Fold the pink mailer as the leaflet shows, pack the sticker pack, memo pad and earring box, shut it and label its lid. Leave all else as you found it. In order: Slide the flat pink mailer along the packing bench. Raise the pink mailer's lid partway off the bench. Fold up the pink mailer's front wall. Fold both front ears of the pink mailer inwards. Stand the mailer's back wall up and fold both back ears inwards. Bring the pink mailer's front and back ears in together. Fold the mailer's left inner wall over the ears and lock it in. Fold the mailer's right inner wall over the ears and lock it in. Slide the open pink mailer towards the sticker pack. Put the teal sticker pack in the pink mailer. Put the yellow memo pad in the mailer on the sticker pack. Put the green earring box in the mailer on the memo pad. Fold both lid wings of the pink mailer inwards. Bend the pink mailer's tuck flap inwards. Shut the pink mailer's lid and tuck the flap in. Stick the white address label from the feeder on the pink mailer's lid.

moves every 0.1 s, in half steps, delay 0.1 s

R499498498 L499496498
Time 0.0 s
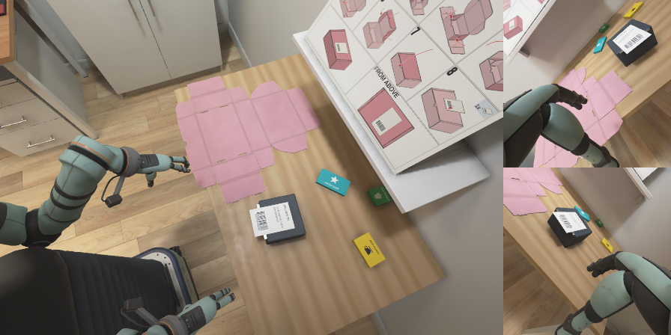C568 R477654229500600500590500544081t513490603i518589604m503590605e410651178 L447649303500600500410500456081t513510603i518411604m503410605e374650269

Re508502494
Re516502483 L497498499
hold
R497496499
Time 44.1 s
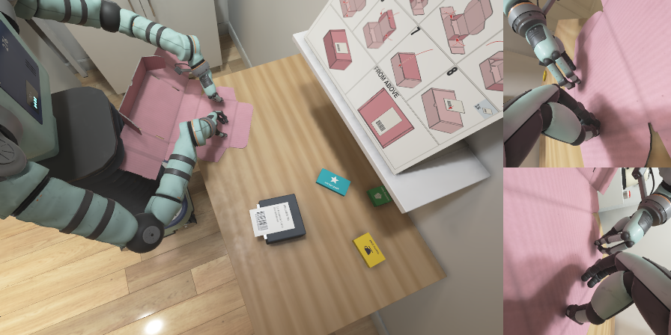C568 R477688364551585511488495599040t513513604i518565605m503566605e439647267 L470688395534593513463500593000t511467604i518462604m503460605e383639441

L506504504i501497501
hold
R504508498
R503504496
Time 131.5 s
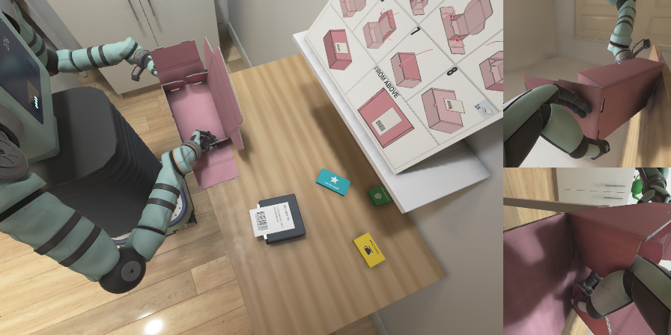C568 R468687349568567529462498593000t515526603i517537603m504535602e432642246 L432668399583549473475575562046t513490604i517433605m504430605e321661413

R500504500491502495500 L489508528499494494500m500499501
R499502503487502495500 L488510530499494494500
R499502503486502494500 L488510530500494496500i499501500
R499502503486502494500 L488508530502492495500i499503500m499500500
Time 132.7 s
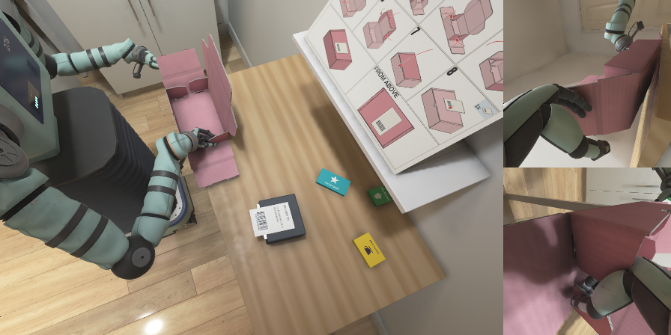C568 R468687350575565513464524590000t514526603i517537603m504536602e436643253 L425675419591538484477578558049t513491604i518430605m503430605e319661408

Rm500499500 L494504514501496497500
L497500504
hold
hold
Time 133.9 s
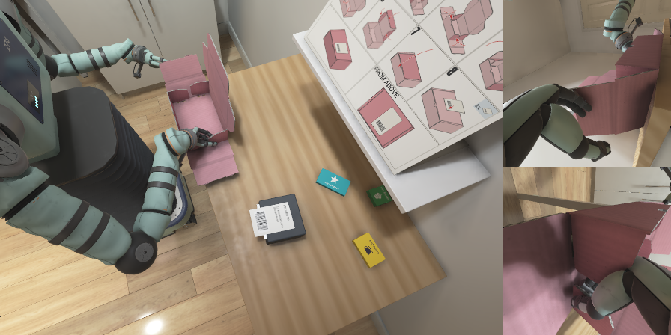C568 R468687351576564509464530588000t514526603i517536603m505536603e436644255 L425675420592536486478579558050t513492604i518430605m504429605e319662407

L516476464503506505500
L517478461500508504500
L517482461500508504500m499500500
R499502498 L515486462501508506500
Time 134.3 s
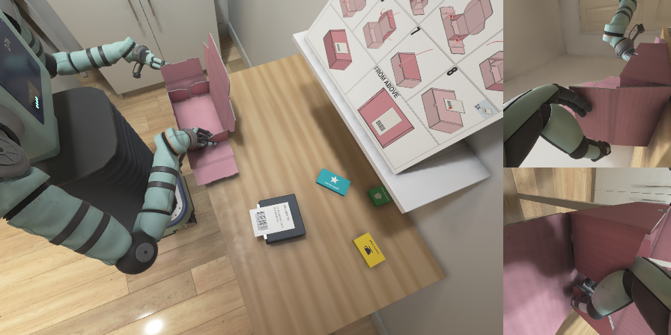C568 R468687351576564509464530588000t514526603i517536603m505536603e437644255 L429670412590540481477577559050t513492604i518430605m504429605e319661409

L514488464500508509500i500499500
L513490467502508508500
L514494469502510508500i500498500
L514494469502510508500
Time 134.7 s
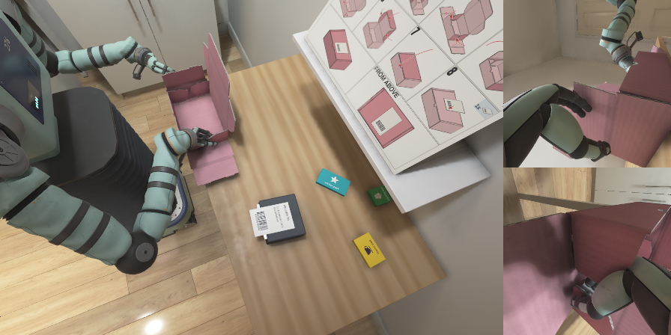C568 R468687351576564509464530588000t514526603i517536603m505536603e437644255 L432669404586546476476575561050t513492604i518430605m503429605e321661411

L513494472501508506500
L507496481500504504500
Li500497500
L501498497i500496500
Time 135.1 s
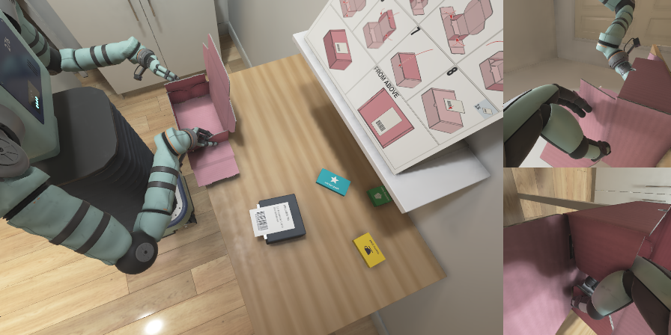C568 R468687351576564509464530588000t514526603i517536603m505536603e437644255 L434668400582550473476574562050t513492604i517431605m503429605e323661414

hold
L500498496500496500500
L499502485497478508500i501496500
L499506474496458515500t500502500i501493500m500498500
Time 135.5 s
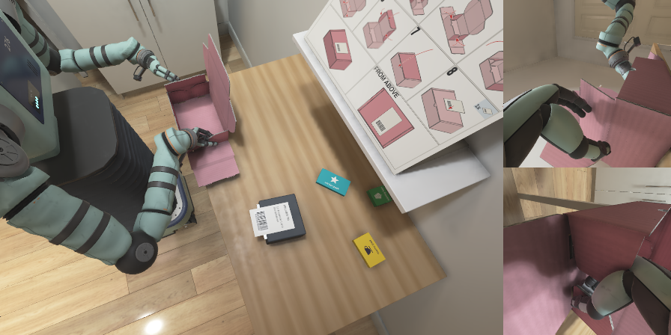C568 R468687351576564509464530588000t514526603i517536603m505535603e437644255 L434669399583550475473574561050t513492604i517431605m503429605e323661414

L500506467496448520500i501493500
L499506465498450519500i501494500e471498412
L503504470503460516500i502496500e491500398
L507508477509476518500e511500404
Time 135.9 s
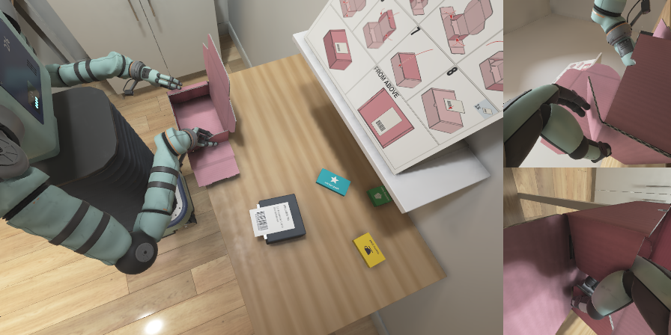C568 R468687350576564509464530588000t514526603i517536603m505536603e437644255 L434671393579561503444570545055t513494604i517424605m503427605e316661398

L514516487521502521500i502500500e527508483
L520518495531524523500t500499500i501502500m500503500e536514571
L521522503532532525500i500505500e546512611
L521520508530530521500i499506500e549506598
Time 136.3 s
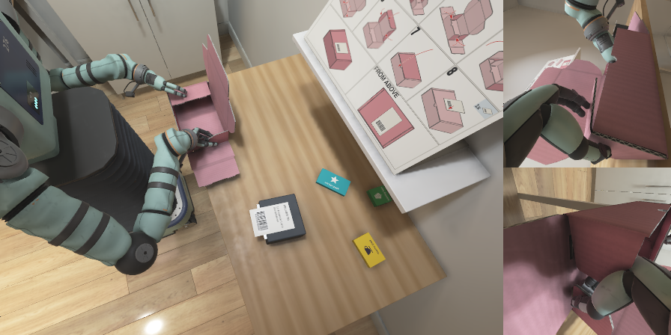C568 R468687350576564509464530588000t514526603i517536603m505536603e437644255 L437675391569571511438551559056t512495604i518424605m503428605e320663394

L513512505519518513500i499502500m501500500e535502554
Lt501494501i500504501m500501500
Lt501492500i500504501m500502500
Lt500492500i500505501m500503500
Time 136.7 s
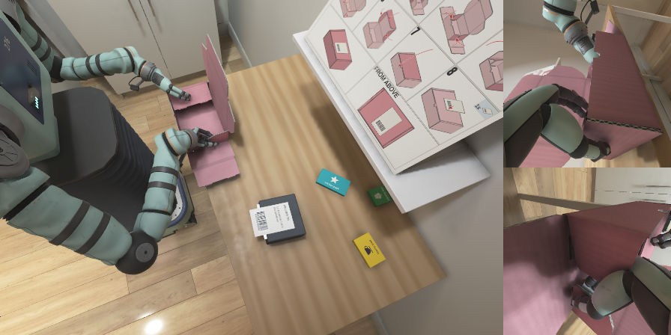C568 R468687350576564509464530588000t514526603i517536603m505535603e437644255 L439677392565575512441539571051t513491605i517426605m504430605e327664408

Li500505500
L500498500m500502500
Lt501494500i500505500
L501500502503500501500i500505500m500502500
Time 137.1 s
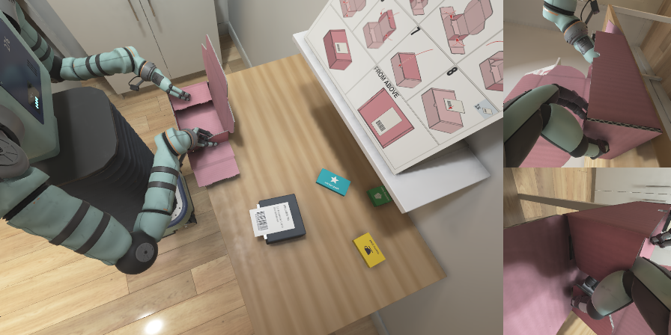C568 R468687350576564509464530588000t514526603i517536603m505535603e437644255 L439677392565575512441539571047t512490605i518428606m504433605e327664408

L509504505512508506500t501493500
L515510508521516512500t501493499
L517514512522518514500i500505499m500502499
L517514512521518512500t500494499i500506499m500503499
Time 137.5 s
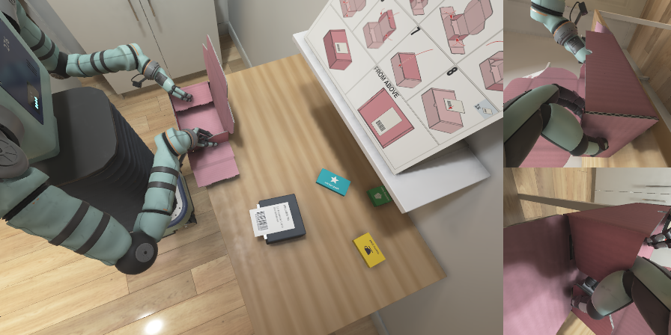C568 R468687350576564509464530588000t514526603i517536603m505535603e437644255 L441679393561578515445528579041t513486604i518430606m503434605e332664412

L514512511518516509500i500506500m500504500
L512510512515512508500t500496500m500504500
L510508511514510506500t500496500i500504500
L508506512512510506500t500496500i500504500m500503500
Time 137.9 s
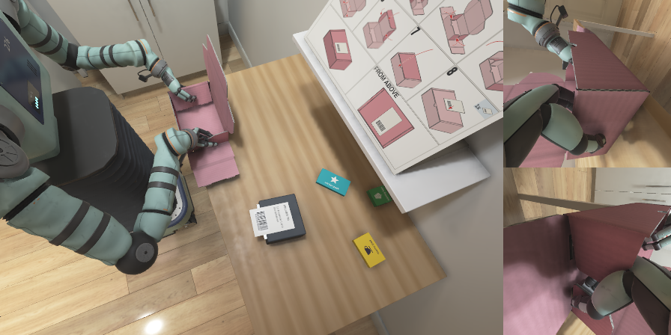C568 R468687350576564509464530588000t514526603i517536603m505535603e437644255 L445682395558579519453514587033t513481604i518434605m503437605e339662420

L508504512509510505500t500496500i500505500m500503500
L507504510509508505500m500503500
L504504509508506503500t500497500i500505500m500504500
L504504509508508503500t500496499i500505499m500504500
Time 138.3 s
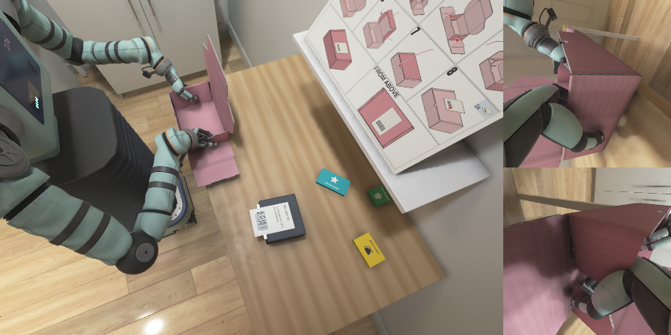C568 R469687350576564509464530588000t514526603i517536603m505535603e437644255 L446683398557580521459506591026t513477604i518437605m504439605e344660425

L504504509508508503500t500494499i500506499m500505500
L506502508506506504500t500493498i500506499m500505499
L503500507504504503500t500494498i500506499m500505499
Lt500493498i500507499m500505499e503502496
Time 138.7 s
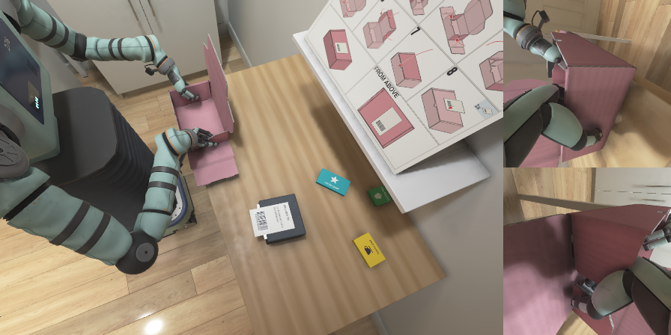C568 R468687350576565509464530588000t514526603i517536603m505536603e437644255 L448684399556580522463500593019t513473603i518441605m503443605e347659428

Lt500493498i500508499m500505499
hold
hold
hold
L499498503t501488496i499510497m500506498
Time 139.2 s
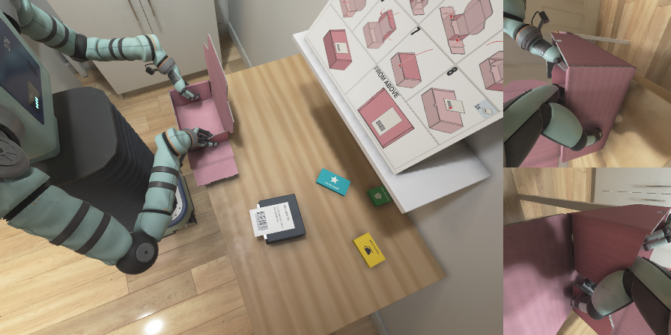C568 R468687350576565509464530588000t514526603i517536603m505536603e437644255 L448684399556580521464500593018t513473603i518442605m503443605e347659428

L499496503t501487496
L498494501t501485495i499512497m500508498
L498492501t501484494i500512497
L498492501t501483494i500513497
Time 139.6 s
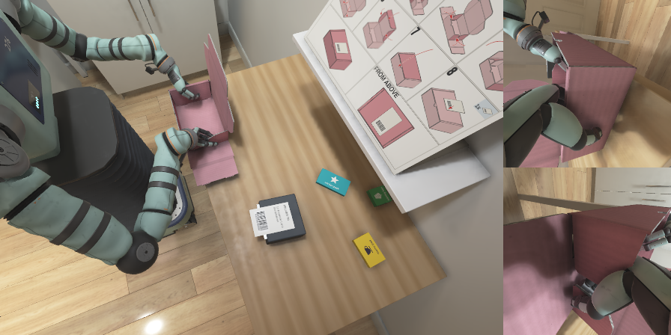C568 R468687351576565509464530588000t514526603i517536603m505536603e437644255 L447683399556580521464500593016t513472603i517443605m503444605e347659428

L500492500t501482493i500513496m501508497
Lt502481492i499514496m501509497
Lt502480491i499514495m501509497
Lt501482493i499512496
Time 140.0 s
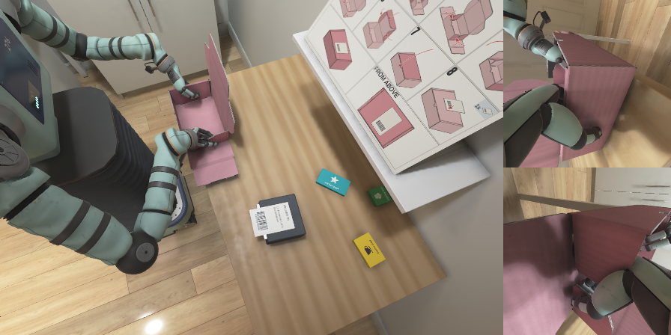C568 R469687350576564509464530588000t514526603i517536603m505536603e437644255 L448682399556580522464500593013t514471603i518445605m504446605e348659428

Lm500507498
L499498498
L499500498i500509497
hold
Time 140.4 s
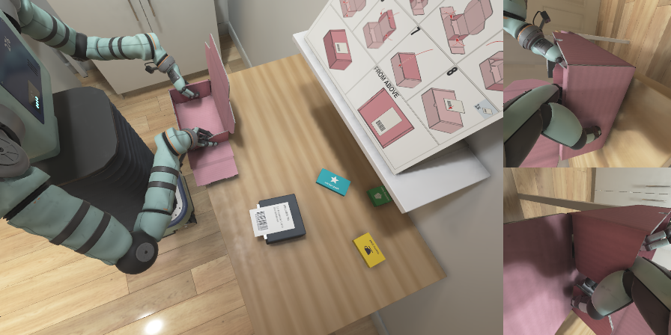C568 R468687351576564509464530588000t514526603i517536603m505535603e437644255 L448683400556580522464500593010t513470603i517447604m504447605e348659428

L497500499
Lt502480491i499511496m500507497
L499498498t502483493i499509497m500506498
hold
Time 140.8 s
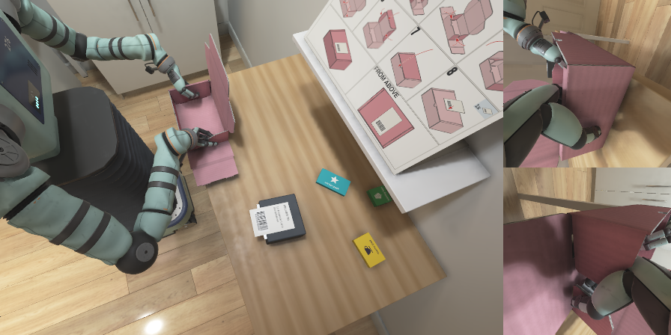C568 R468687351576564509464530588000t514526603i517536603m505536603e437644255 L447683400556580522464500593010t513470603i517447604m504448604e347659428

Lt502481492i500510497m500507498
Lt503476488i500513495m500508496
L499494498t503475487i500514494m500509496
L499492498t503474487i500515494m501510496
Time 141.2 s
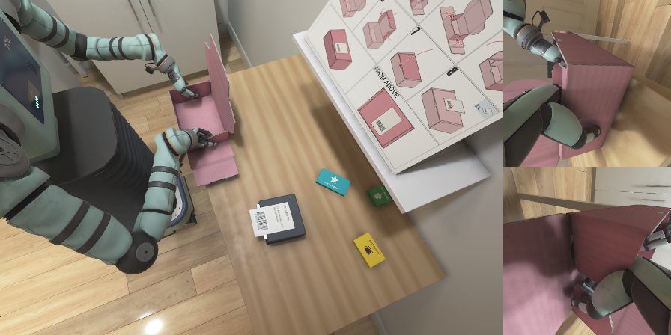C568 R468687351576564509464530588000t514526603i517536603m505535603e437644255 L447683400556580522464500593005t513467602i517450603m503449604e347659428

Lt503477489
Rt498520492i498484491m500499499 L499492498i499513495
L499492498
L499492498t502477488m500510496
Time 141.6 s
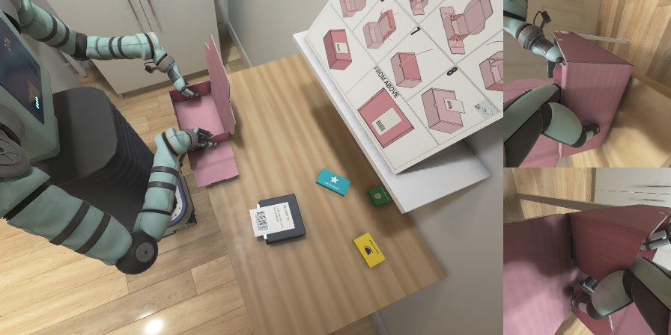C568 R468687350576564509464530588000t514526603i517536603m505535602e437644255 L448682400556580522464500593004t514466602i518450604m504449604e347659428

hold
hold
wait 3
Rt499524490i498482488 L499500498
R497500499t498519494i498486492 L499502498
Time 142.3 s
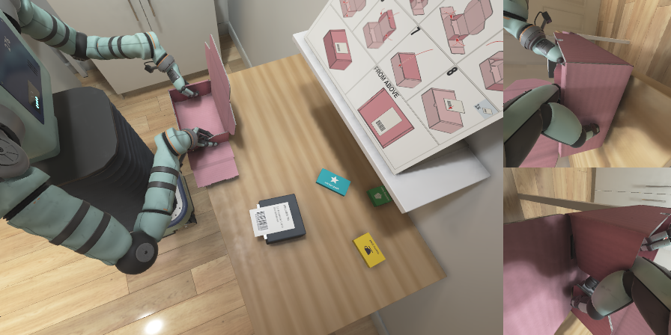C568 R468687350576564509464530588000t514525604i517536603m505535602e437644255 L448682400556580522464500593004t513466602i517450604m504449605e348659429

R497498499t499507499i500495498 L498502501
Rt500499500i500501500m500501500 L498502501
R497496499i499501500m500502500
R497494499t499499499i499502500m500503500
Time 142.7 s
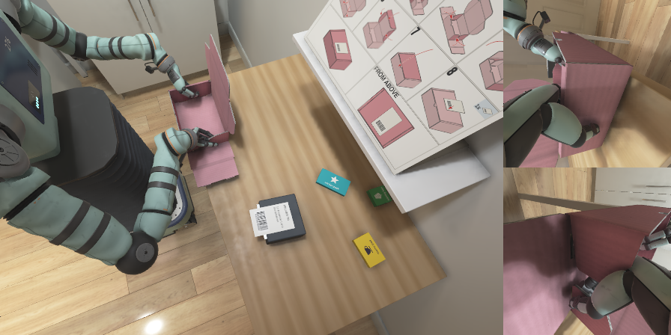C568 R469687350576564509464530588000t515523604i518536603m505535602e437644255 L448683400556580521464500593004t513466602i517450604m504449605e347659429

Rt499499499i500505501m501503500 Lt502483493i500509497m500508497
R497494499502500499500i500505501 L497498499t502486494i500507498m500507497
R496486497511500504500t499494500i501516502m501512502
R496476495521500508500t498488500i500525501m501521503 Li500508497
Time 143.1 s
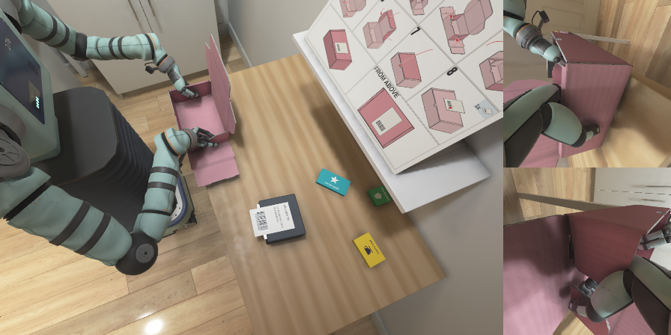C568 R468686350576564510464529589005t514521603i517537604m505539602e436644255 L447683400556580522464500593005t513467603i517450604m504449605e347659429

R497470495524500508500t498485500i500522501m500517502 Lt501483493i500510497m500509497
R497464495524500508500t499489500i500514500m499513501
R498452496516500506500t500497500i500507500m499508500
R498440501t500506501i501499500m498501501
